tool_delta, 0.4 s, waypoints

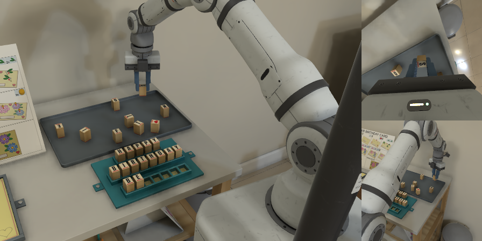R -99 608 1077, 0 100 -1, 99 0 13, 23. Base. Camera 670, 3 57 82, 100 -5 0

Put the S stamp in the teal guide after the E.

R448498471500500455491 B500500500
